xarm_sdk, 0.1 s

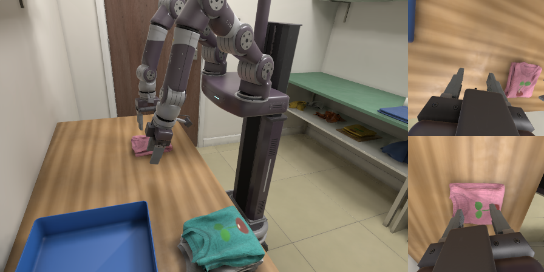R 426 -18 870, 1 4 -100, -99 -16 -2, 61. L 458 257 891, 26 -18 -95, -2 -98 18, 55. Base. Camera 570 965 1326, -34 -82 -45, -93 36 5
right.set_servo_cartesian([425.9, -17.7, 869.8, -178.9, 2.1, -80.8])
right.set_gripper_position(553)
left.set_servo_cartesian([457.5, 257.5, 891.4, 169.1, -14.9, 1.8])
left.set_gripper_position(497)
base.move(0.0, 0.0, 0.0)

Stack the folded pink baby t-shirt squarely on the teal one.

right.set_servo_cartesian([430.2, -30.2, 871.9, -177.8, 2.9, -72.8])
left.set_servo_cartesian([479.0, 259.1, 889.5, 172.7, -18.3, 1.7])
base.move(0.1, 0.0, 0.0)
